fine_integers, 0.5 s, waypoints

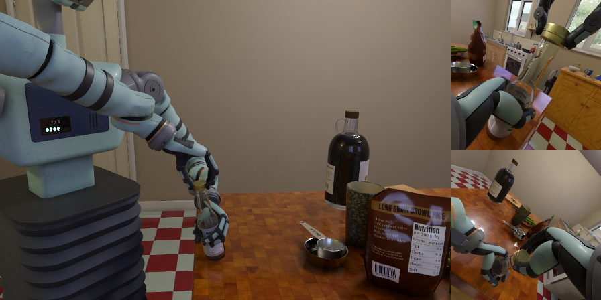R 397 113 188, 5 17 -98, 73 66 15, 22, tips 12 21 104, 18 56 105, 3 56 105. L 413 102 63, 21 -86 -46, -97 -22 -3, 5, tips 12 -28 101, 17 -48 102, 3 -43 97. Camera 879 -349 429, -64 73 -25, 75 66 0
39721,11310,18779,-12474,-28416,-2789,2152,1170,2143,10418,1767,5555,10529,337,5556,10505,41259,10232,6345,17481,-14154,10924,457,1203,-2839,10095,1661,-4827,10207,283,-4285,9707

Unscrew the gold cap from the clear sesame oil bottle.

39556,10548,23004,-12498,-28387,-2790,637,1361,4156,9805,1695,4207,10101,401,4758,10250,41294,10291,6152,17596,-14133,10875,0,1654,-5548,8980,1665,-3529,9792,399,-3967,9512
